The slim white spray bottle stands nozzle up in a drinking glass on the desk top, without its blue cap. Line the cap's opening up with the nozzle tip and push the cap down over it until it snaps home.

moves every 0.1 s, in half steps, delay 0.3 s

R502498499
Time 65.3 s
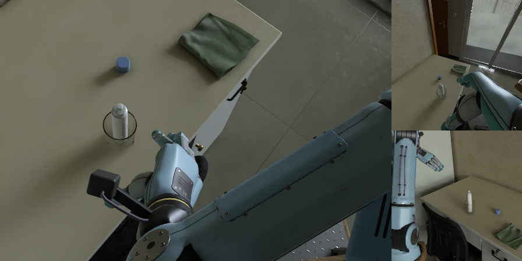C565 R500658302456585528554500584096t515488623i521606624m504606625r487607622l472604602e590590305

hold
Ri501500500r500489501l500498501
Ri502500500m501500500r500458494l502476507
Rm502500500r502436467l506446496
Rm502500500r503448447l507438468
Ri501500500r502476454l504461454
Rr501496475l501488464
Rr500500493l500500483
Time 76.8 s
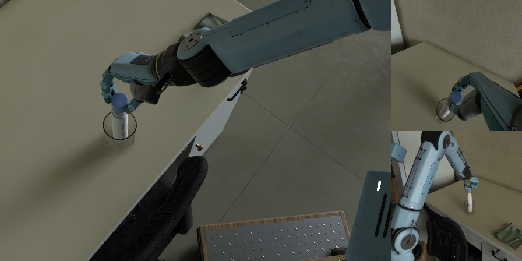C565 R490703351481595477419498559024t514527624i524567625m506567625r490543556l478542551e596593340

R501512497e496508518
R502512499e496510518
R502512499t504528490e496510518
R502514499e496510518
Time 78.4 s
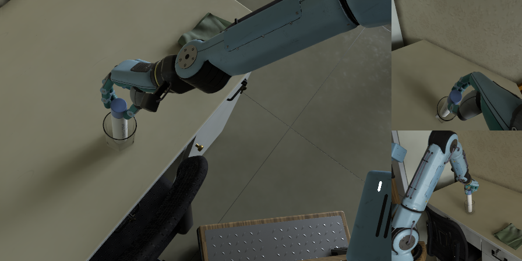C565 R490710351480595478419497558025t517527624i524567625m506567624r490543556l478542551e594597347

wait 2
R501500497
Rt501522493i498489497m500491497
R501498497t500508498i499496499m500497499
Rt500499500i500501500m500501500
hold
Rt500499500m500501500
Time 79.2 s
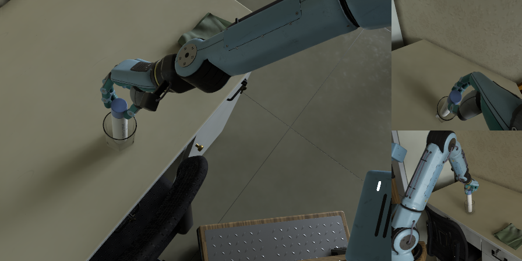C565 R490709351481595477419498559025t517527624i524568625m506567624r490543556l478542551e594597345

Ri500501500m500501500
Rt500498500i500503500m500503500
Rt500494500i500505500m500506500r500498502l500499502
Rt499494500r500497504l500499503
Rt499497500i500501500m501503501r500498507l501497504
R502496499t499499500i500501500r500500505l501499505
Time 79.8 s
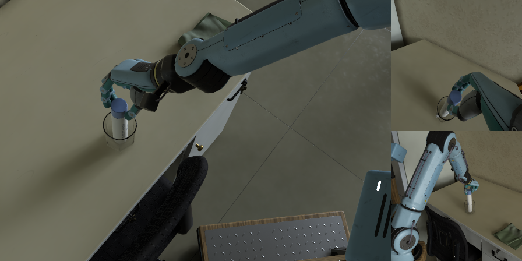C565 R490709351481596477419498559031t517524624i524571625m506570625r490543556l478542551e594597345

R502486499t499497500i500504500m500504501r500500503
R504474499502500499500t499493500i500507500m500507500r500500502l500500503e505482466
R506456498t499490500i500509500m500510500r500499503l500499502e509470443
R509444497m500507500r500500502l500500502e521468452
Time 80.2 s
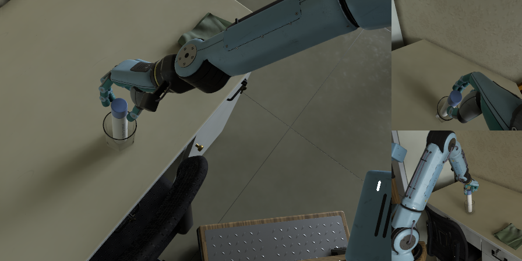C565 R490709351481596477419498559040t516519624i524574625m506575625r490541562l479539555e594597345

R514434493504500499500t500496500r500500502e539470479
R530420489e567468503
R548412485505500496500e586462509
R561416480
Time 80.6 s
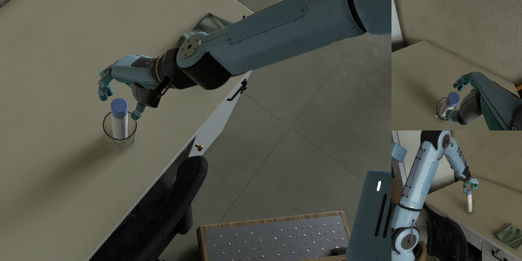C565 R491704351481596478419498558057t515511625i524583626m506584626r490540565l478539558e595593338

R563432479503500497500
R553454481503500497500
R538472486
R523486492
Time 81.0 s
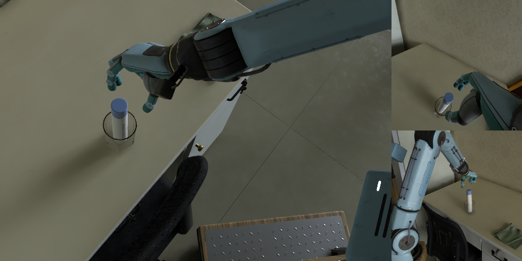C565 R497691349482596480419497559060t515509624i524584625m506585626r490540566l478540559e607587338

hold
hold
hold
hold
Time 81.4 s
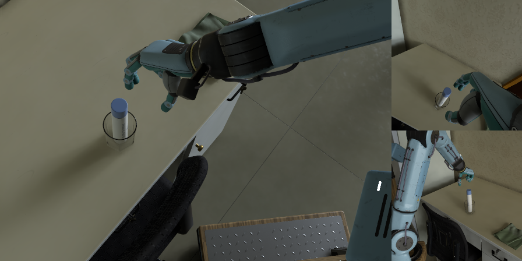C565 R504685347483597482419497559060t515509624i524584625m506585626r490540566l478540559e616583335

hold
hold
hold
hold
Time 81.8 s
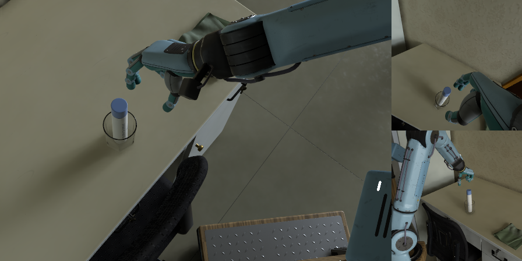C565 R504684347484597482419497559060t515509624i524584625m506585626r490540566l478540559e616583335

hold
hold
hold
hold
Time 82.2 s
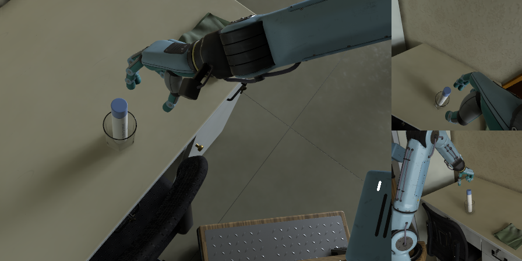C565 R504684347484597482419497559060t515509624i524584625m506585626r490540566l478540559e616583335

done
